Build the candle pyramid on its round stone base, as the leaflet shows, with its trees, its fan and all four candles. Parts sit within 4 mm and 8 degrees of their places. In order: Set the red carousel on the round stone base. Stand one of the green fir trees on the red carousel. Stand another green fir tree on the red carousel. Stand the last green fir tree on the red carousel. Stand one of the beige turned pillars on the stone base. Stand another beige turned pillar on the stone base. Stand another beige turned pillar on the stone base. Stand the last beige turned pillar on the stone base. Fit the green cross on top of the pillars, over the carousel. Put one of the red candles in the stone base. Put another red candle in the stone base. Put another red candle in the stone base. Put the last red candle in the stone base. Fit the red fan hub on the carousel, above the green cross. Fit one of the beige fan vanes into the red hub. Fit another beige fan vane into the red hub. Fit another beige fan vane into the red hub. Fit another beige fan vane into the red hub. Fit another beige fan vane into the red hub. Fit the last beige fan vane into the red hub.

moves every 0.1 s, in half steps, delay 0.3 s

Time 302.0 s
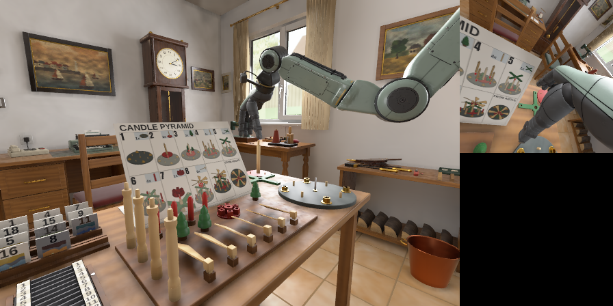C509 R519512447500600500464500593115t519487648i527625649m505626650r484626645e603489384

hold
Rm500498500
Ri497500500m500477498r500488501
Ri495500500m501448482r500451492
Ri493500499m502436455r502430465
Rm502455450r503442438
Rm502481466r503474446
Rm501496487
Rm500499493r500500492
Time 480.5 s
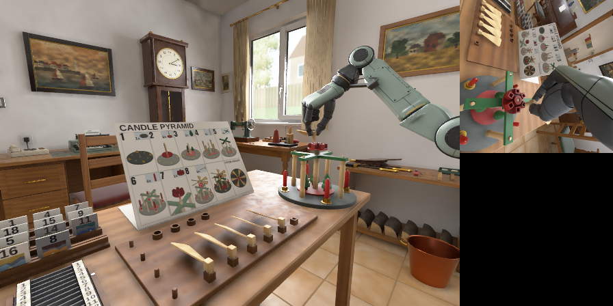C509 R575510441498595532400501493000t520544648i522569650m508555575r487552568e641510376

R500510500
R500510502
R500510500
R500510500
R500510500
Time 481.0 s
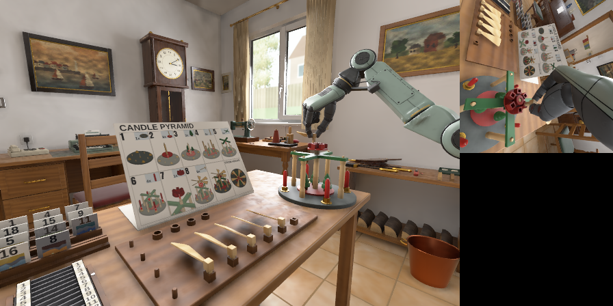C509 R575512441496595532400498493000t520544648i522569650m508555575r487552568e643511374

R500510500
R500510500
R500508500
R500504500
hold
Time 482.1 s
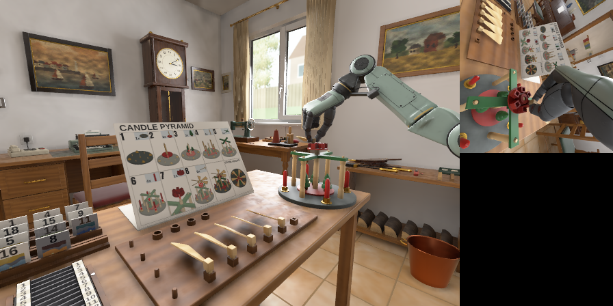C509 R575516441496595532400498493000t519544648i522569650m508555575r487552568e644511372

Rt500499500i500501500
hold
R500490500t501498500i500503500
R500472500t500494500i499506500m500500502r500498504
R494458491500498500500t500492500i499507500m500497505r500499506
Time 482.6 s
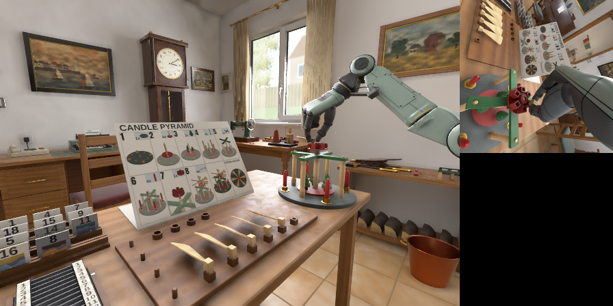C509 R575516441496595532400499493002t519541648i522572650m508555575r487552568e644511372

R486452476500494500500i499506500m500498510r500499506
R473470454498490500500m500499505r500499506
R459508432498486498500m500500503r500498505
R453538419498482498500m500500503r500498505
R452548417498482500500m500500503
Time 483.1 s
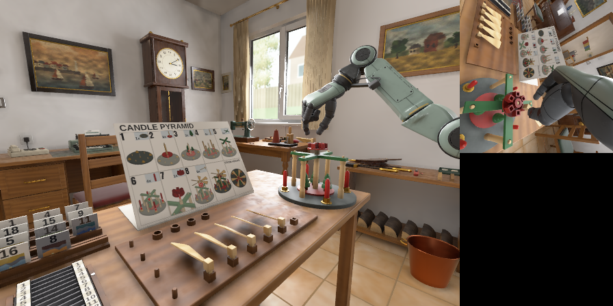C509 R574508439495595532400498491013t519534648i521579650m508552581r487551573e641510375

R453552421498482500500t500499501m500500503
R453554421496482501500m499500503
R453552419496482501500
R453552419498482500500m500501502
R453552419498482500500
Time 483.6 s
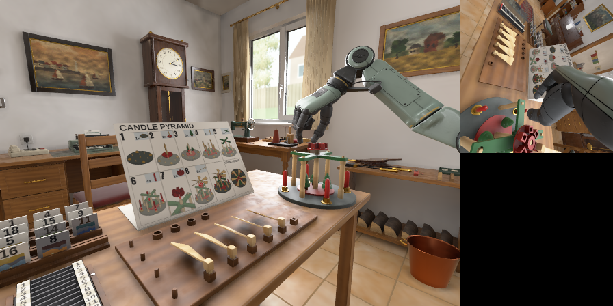C509 R561516418492595530403500476015t519532648i520581650m508552586r487548580e643512366

R453554421498482500500
R453554421496482501500
R453552421496480501500
R453552421498480500500
R451552421498482500500
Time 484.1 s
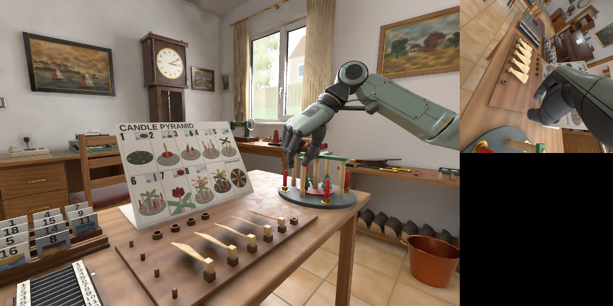C509 R546532394488596526409500458016t519532649i521581650m508553589r487548580e647513360

R457546429496484501500
R463538440496486501500
R473530454498490500500
R482520471498494500500
R489510486498496502500
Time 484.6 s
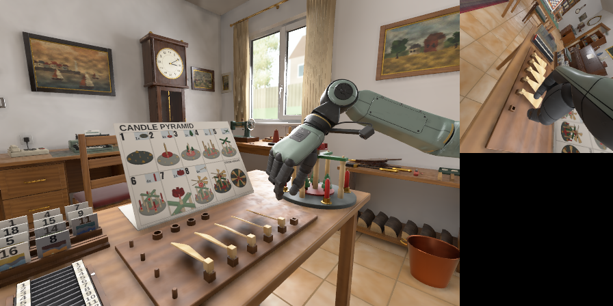C509 R534544375486596523417501445016t519532649i521581650m508553589r487548580e644512360

hold
hold
hold
R500500500
hold
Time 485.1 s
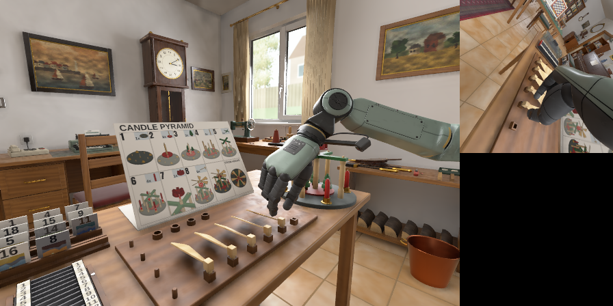C509 R529549367484597521420500440016t519532649i521581650m508553589r487548580e642512360

hold
R500516500t500505500i500496500
R502530500t500506500i500495500
R502530500t500506500i500495500
R500522500t500506500i500494500
R500512500t500505500i501495500
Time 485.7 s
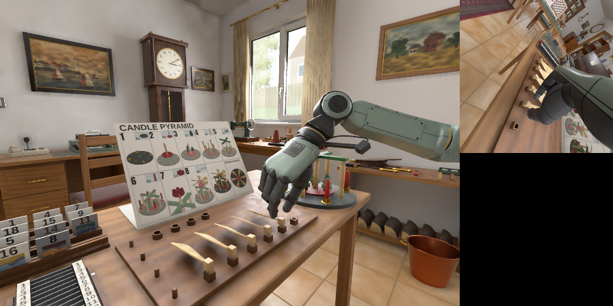C509 R529552367484597521420500440012t519534649i521579650m508553589r487548580e642512360

Rt500506500i501494500
R500500500t500506500i501494500
Rt500501500i500499500
Rt501507497i501493497m500500499r500500499
Rt501514495i502486495m500499496r500500496
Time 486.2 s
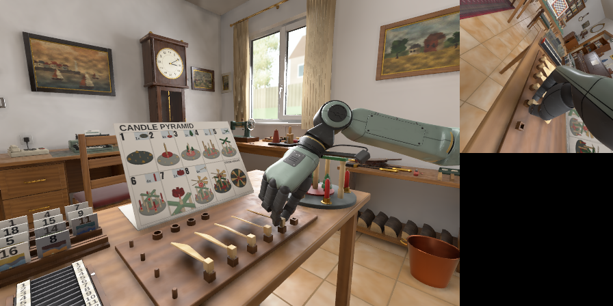C509 R530556367484597521420500440000t519542649i521571651m508553589r487548580e643512359

Rt502519493i503482493
Rm500500496r500500496
Rm500500496r500500497
Rm500500496r500500497
R500496500m500500496r500500497
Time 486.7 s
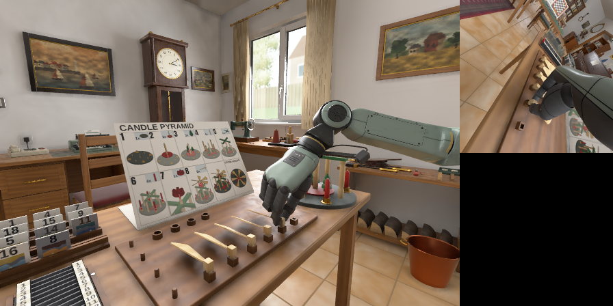C509 R530556367484597521420500440000t519544648i521570650m508552586r487548576e643512359

R500482500m500500496r500501497
R500466500
R500454500m500500497r500501497
R500442500
R500424500m500501498r500501498
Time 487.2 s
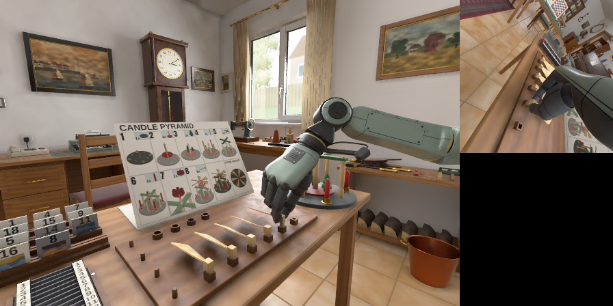C509 R530553367484597521420500440000t519544648i521570650m508552579r487549571e643512359

R500408502500502498500
R506400509500506498500m500501499r499502499
R511402518500512500500
R523420535500522500500
R533442549502530500500
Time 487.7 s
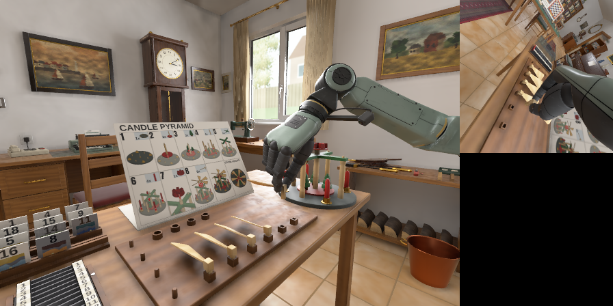C509 R530533368484597521419500441000t519544648i521570650m508553577r487550568e638512360

R538464554502536500500
R539478556502538500500
R539486556502536500500
R539488556502536500500
R537490556502536500500
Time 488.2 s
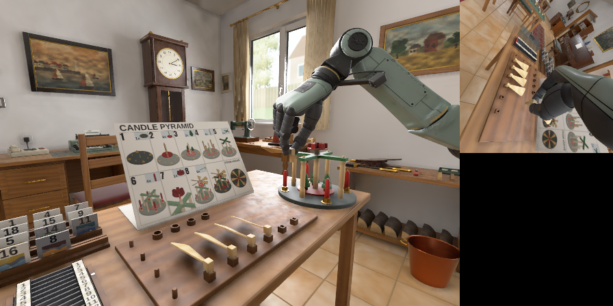C509 R539515381490596525406499466000t519544648i521570650m508554576r486552568e637511362

R537490556502536500500
R539490556502536498500
R539490556502538498500
R537490556504538499500
R537490556504536499500
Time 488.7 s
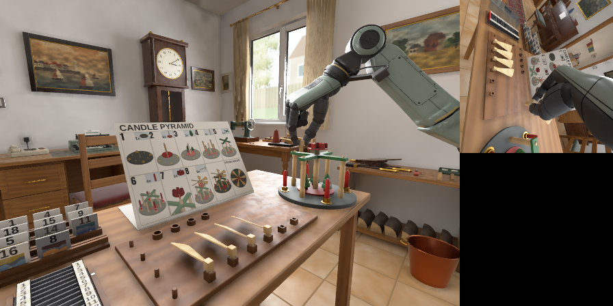C509 R549512394498596527400499496000t519544648i521570650m508554576r486552568e641512362

R539488556504536499500
R537488558502536498500
R537488558502536498500
R537488556504536499500
R537490556504536499500
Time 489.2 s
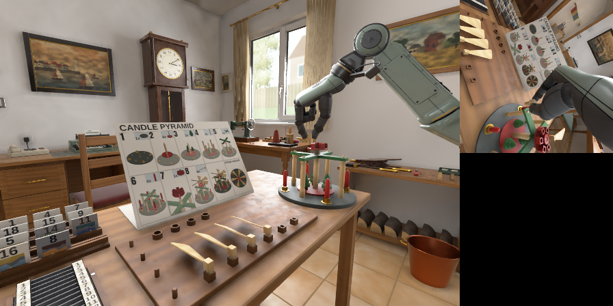C509 R560509410508596528405499530000t519544648i521570650m508554576r486552568e643512362

R537490556502536498500
R537488558502536498500
R537488558504536497500
R537492556504536497500
R534496555502534498500
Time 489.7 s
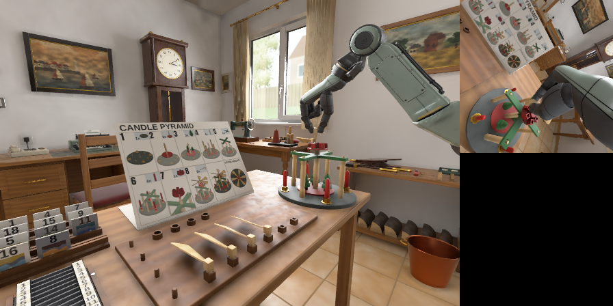C509 R572505427518595524423499564000t519544648i521570650m508554576r486552568e639511366

R528510542502526498500
R518524529502518498500
R509528515
R503522504502502500500
hold
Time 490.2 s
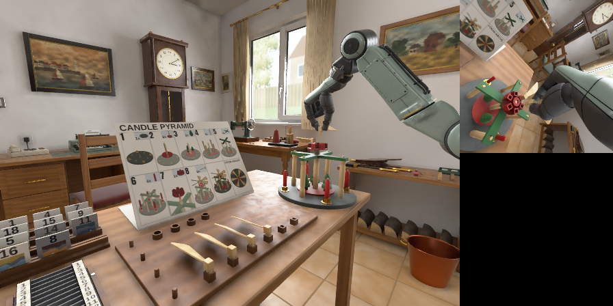C509 R581507439525595518443499582000t519544648i521570650m508554576r486552568e637511369

R500504498
hold
hold
hold
R500500500
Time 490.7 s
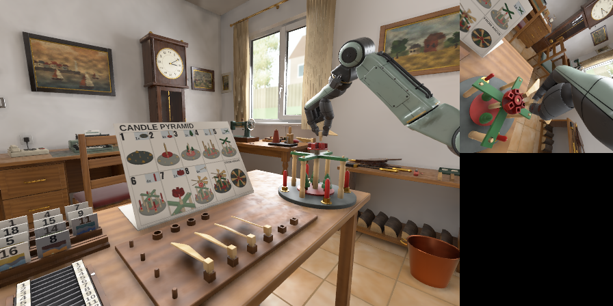C509 R581510439526595519444499583000t519544648i521570650m508554576r486552568e639511368

R500504500502496502500
R500508500
R502510498
R502510498
R500510500
R498510502
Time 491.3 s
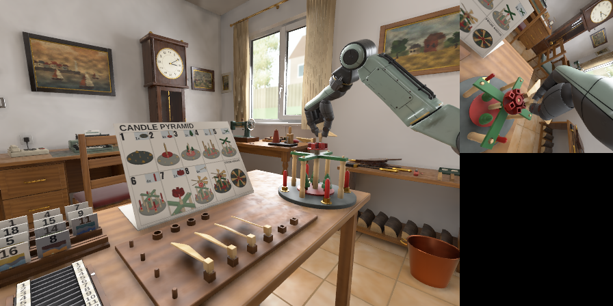C509 R581511439525595520442498582000t519544648i521570650m508554576r486552568e640512367

R500510500
R500510500
R500512500
R500510500
R500508500
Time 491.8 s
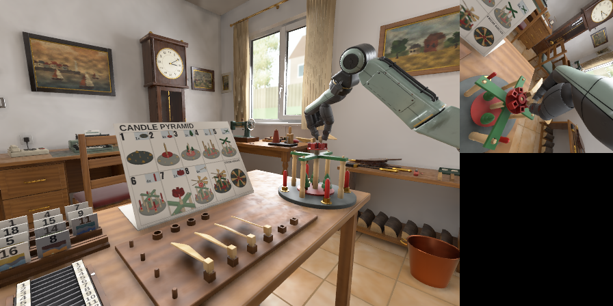C509 R581514439525595520442498582000t519544648i521570650m508554576r486552568e642512365

hold
R502502500
hold
R500502500
hold
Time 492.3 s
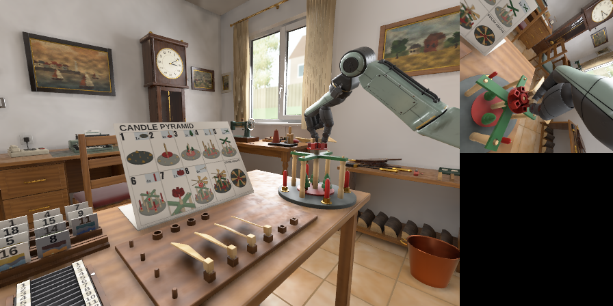C509 R581516439525595520442497582000t519545648i521570650m508554576r486552568e644512364

Rt502508497i502491497
Rt501500500i500499500
Rt500499500i500501500
hold
Rt500499500i500501500
hold
Rt500498500i499503500
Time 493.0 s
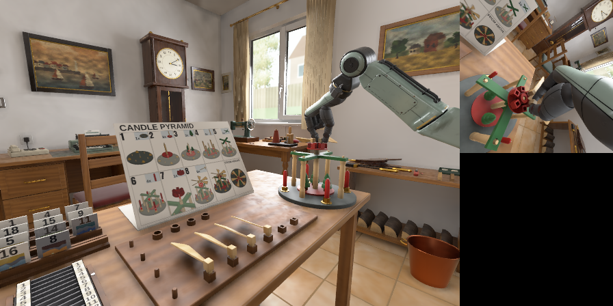C509 R581516439525595520442497582001t519542649i521571650m508554576r486552568e644512364

hold
hold
Ri500501499
hold
hold
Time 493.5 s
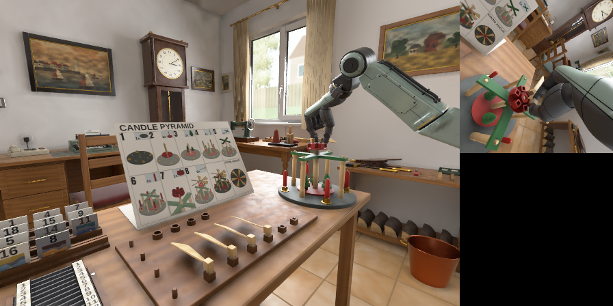C509 R581516439525595520442498582004t519541649i521574650m508554576r486552568e644512364

Ri500500501
Ri500499501
hold
R505500503
R512498512
R515498518500494500500t500499500m500500502r500499503
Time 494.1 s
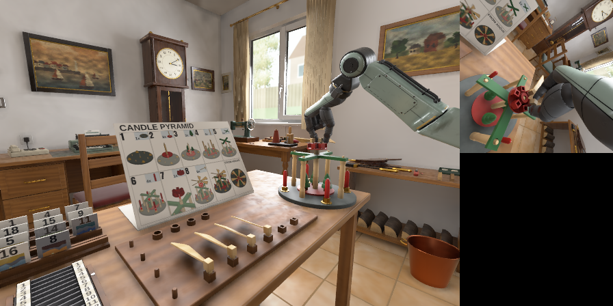C509 R581516439525595520442498582004t519540649i521574650m508554576r486552568e644512364

R511498516500486500500m500497505r501498507
R504498511500478500500t501498500m500499508r501497508
R496500509500472500500m500500505r500498507
R491500508500468500500m500500503r500499505
R491500506500466500500m499500503
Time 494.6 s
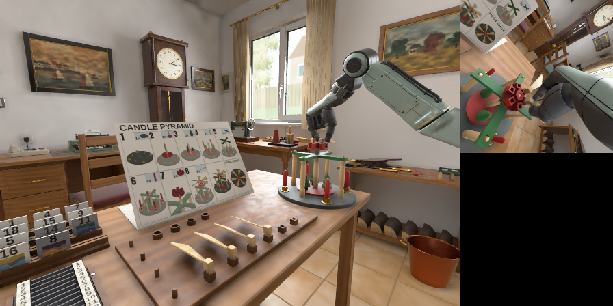C509 R584516443523595522436498577004t519540649i521574650m509552580r486550573e645512364

R489500506500466502500
R491500506500466502500m500500503
R491500506500466500500m500500503
R489500504500466500500
R488500502500466500500
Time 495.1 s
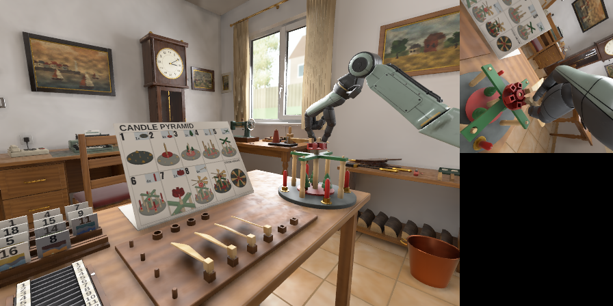C509 R581516445514595529414497551005t520538649i521574650m508552586r487548579e646512365

R488500502500466500500
R490500502500468500500
R490500502498468500500
R488500500498466500500
R488500500500466500500
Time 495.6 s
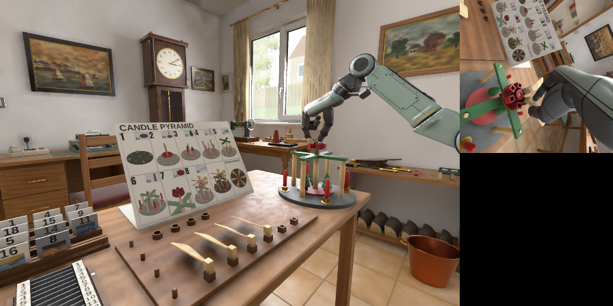C509 R577516446506595532403498523005t520538649i521574650m508552588r487548579e645512368

R489500498500470500500m500500501
R491500497498476500500
R496500499498484500500
hold
R500500500500498500500
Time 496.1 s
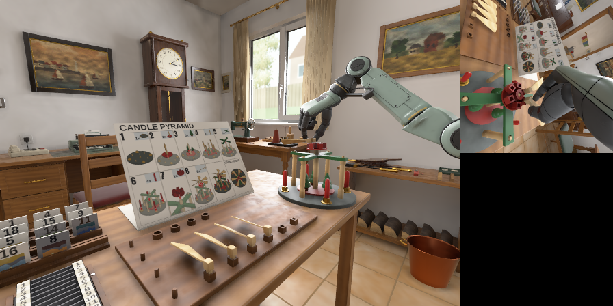C509 R574516446496595532400498493005t520538649i521574650m508552589r487548579e643511374

Rr500500501
hold
R500490500t500497500i500504500
R500472500t500494500i499507500
R494454491
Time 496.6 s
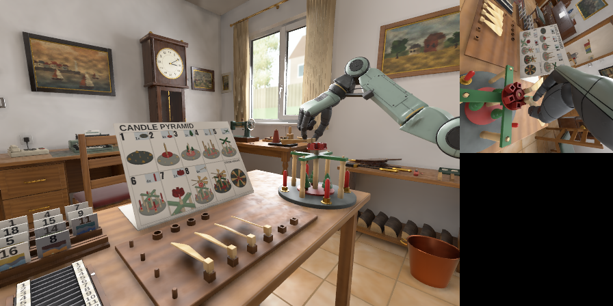C509 R574516446494595531401498488005t520538649i521574650m508552589r487548579e642510376

R481444475500496500500
R465462452500494500500
R451496430498492498500
R442520415498488498500
R440530413498488500500
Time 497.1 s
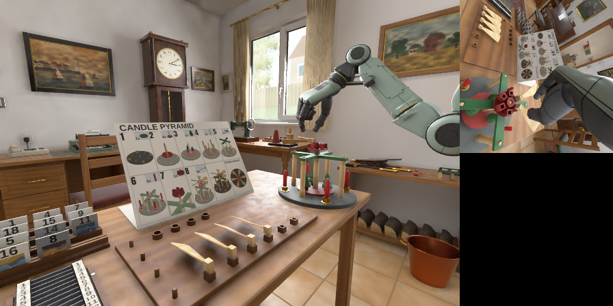C509 R571505442493595532401498486014t520533649i520580650m508552589r487548580e639509380

R442536413498488500500
R442536415498488500500
R442536415498488500500
R442536415498488500500
R442538415498490500500
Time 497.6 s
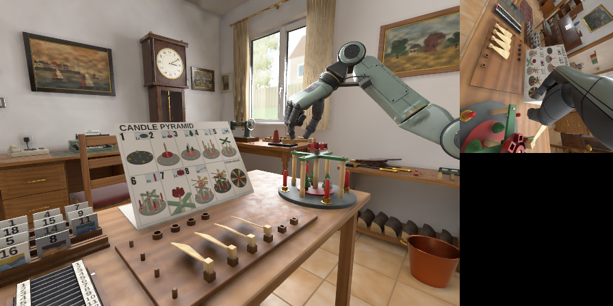C509 R554512419492595530403499476014t520533649i520580650m508552589r487548580e637511372

R440536413498490502500
R440536413498488502500
R440536415496488501500
R440536415496488501500
R440536415498488502500
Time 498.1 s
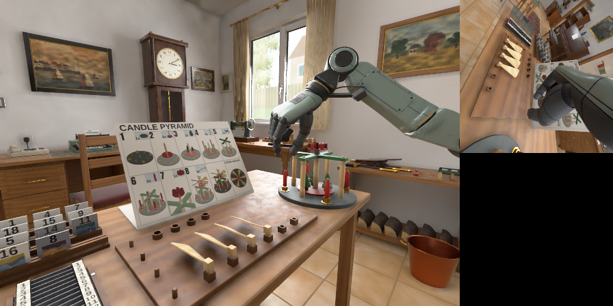C509 R536523393490595528406500466014t520533649i520580650m508552589r487548580e637511364

R442536415498488502500
R440534415498488500500
R440534415498488500500
R440536415498488500500
R440536415496488501500
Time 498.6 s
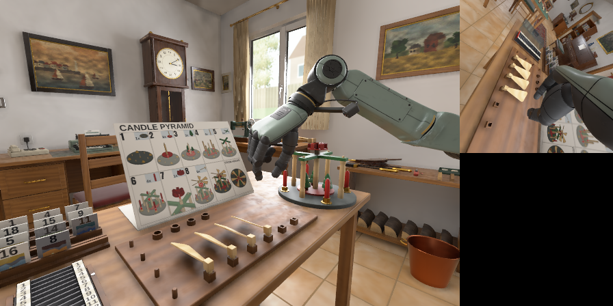C509 R519532370488596525410500456014t520533649i520580650m508552589r487548580e630510361

R440534415496488501500
R440534415498490500500
R440536415498490502500
R445532423498490502500
R454526435498490500500
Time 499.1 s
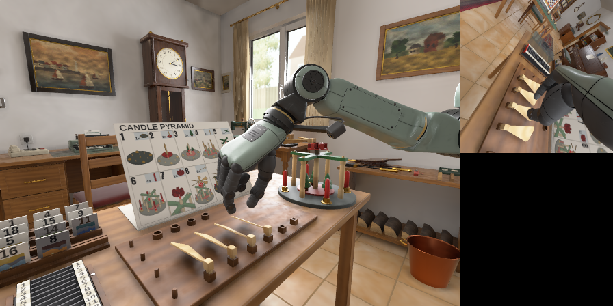C509 R504541349487596523415501447014t520533649i520580650m508552589r487548580e620507357

R465520452498492500500
R478514469
R489506484498498502500
R495502495
R498500500
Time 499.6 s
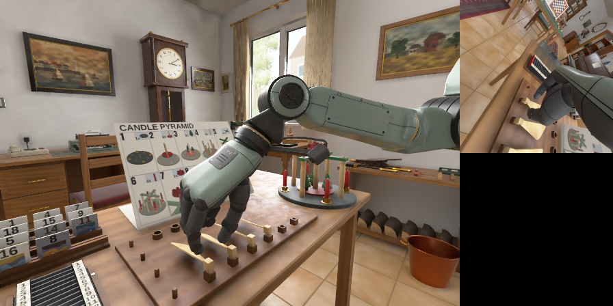C509 R491549331485597521420501441014t520533649i520580650m508552589r487548580e606501351

hold
hold
hold
R500516502t500504500i500495500
R500530502t500505500i501494500
R500530500t500505500i501494500
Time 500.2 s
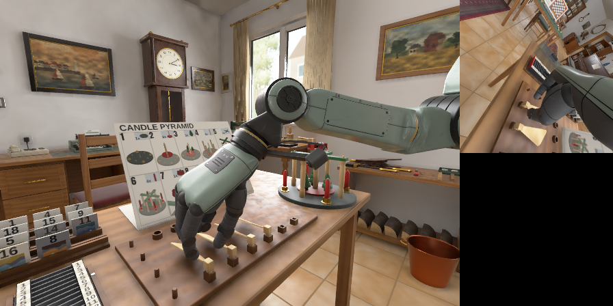C509 R490549330484597521420500440014t520533649i520580650m508552589r487548580e606501351

R500522500t500504500i501494500
R500512500t500504500i501494500
Rt500504500i501494500
Rt499504500i500494500
Rt499500500i500498499
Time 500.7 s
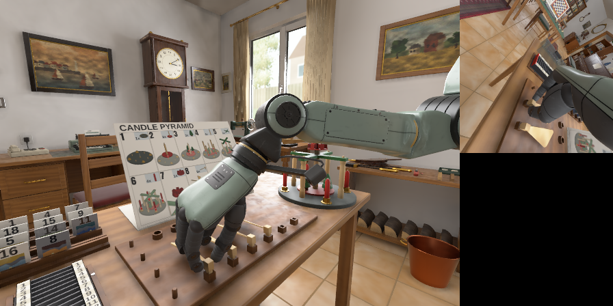C509 R490556330485597521420500440004t520539649i521572651m508552589r487548580e606501351

Rt500506498i501492497m500500499r500500499
Rt501513496i502486495m500500496r500500496
Rt502518494i503482493
Rm500500496r500500496
Ri503482493m500500496r500500497
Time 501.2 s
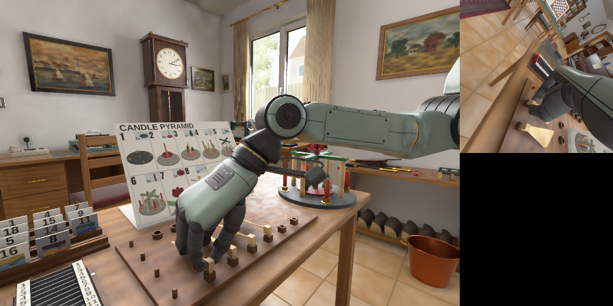C509 R490556330484597521420500440000t519541649i522568650m508552589r487548579e606501351

Rm500500496r500500497
R502496502m500500496r500501497
R502482502
R500466502m500500496r500501497
R503450504500502500500
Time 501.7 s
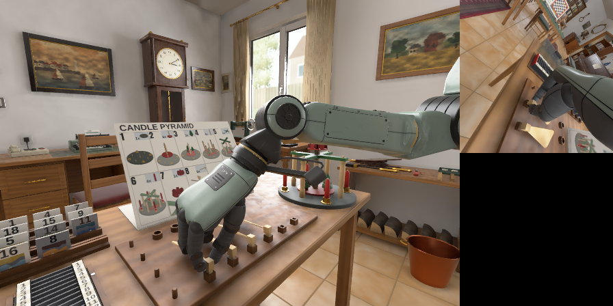C509 R490556330484597521420500440000t520542648i522567650m508552582r487548573e606501351

R510442510500506500500m500501497r500501497
R529446535500516500500
R550454562502526500500
R563460578502532500500m500501499r500502499
R566464582502534498500
